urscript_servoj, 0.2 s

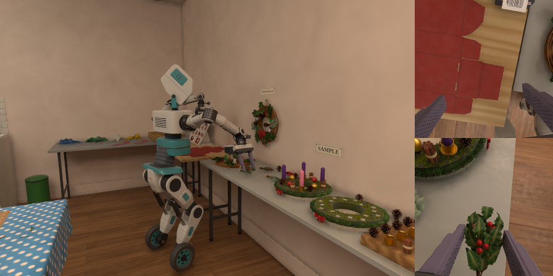R joints 53 114 -78 120 -116 78 -57, 203 -640 90, -13 -48 -87, -96 27 -1, 63. L joints 118 36 -95 84 -68 103 -130, 483 194 317, 0 0 -100, 0 -100 0, 128. Torso joints 294. Base. Camera -1054 -1729 535, 63 76 -14, 77 -64 -2
servoj([0.9211, 1.9842, -1.3545, 2.0980, -2.0322, 1.3595, -0.9903]) # right
rq_move(130) # right
servoj([2.0543, 0.6225, -1.6584, 1.4744, -1.1948, 1.8010, -2.2626]) # left
rq_move(0) # left
set_torso([0.294])
set_base([0.000, 0.000, 0.0000])

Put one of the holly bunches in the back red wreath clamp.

servoj([0.9470, 1.8113, -1.2053, 2.0246, -1.9103, 1.6609, -0.7177]) # right
rq_move(137) # right
set_base([0.000, 0.000, 0.0004])
